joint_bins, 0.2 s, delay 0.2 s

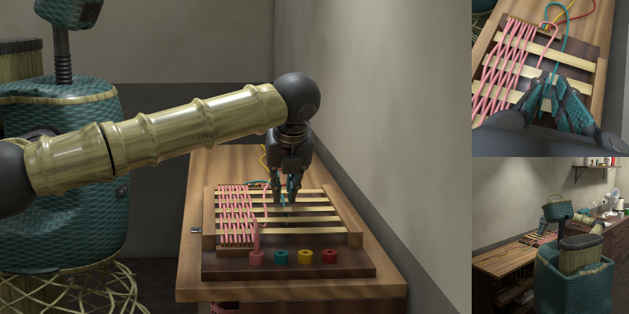R joints 113 58 83 98 -47 -88 -67, 691 -254 75, -17 49 -86, 94 35 1, 16. Torso joints 365. Base. Camera 925 -1334 432, -28 92 -26, 96 29 0

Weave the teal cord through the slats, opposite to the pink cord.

127 130 125 127 126 129 123 37 128 128 128 128
